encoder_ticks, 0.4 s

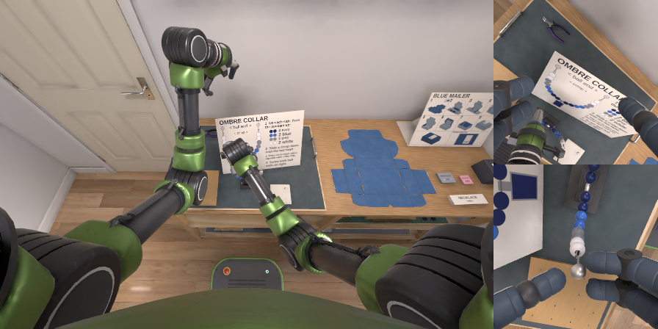R joints -34 14 90 -10 -65 -164, 537 63 986, 0 0 -100, -94 -33 0, 14, tips 0 -16 129, 12 16 131, -12 15 130. L joints -11 37 113 20 -97 141, 666 97 1328, 41 7 -91, 56 -81 18, 72, tips 0 45 145, 12 -43 147, -12 -44 146. Torso joints 780. Base. Camera 102 1 1769, 50 1 -87, 1 -100 0
1663,2202,3073,1933,1311,177,14,0,-16,129,12,16,131,-12,15,130,1928,2464,3336,2271,942,3649,72,0,45,145,12,-43,147,-12,-44,146,780,0,0,2048

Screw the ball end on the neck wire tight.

1677,2278,2980,1966,1208,160,14,0,-16,129,12,16,131,-12,14,130,1928,2464,3334,2272,943,3648,72,0,45,145,12,-43,147,-12,-44,146,780,0,0,2048
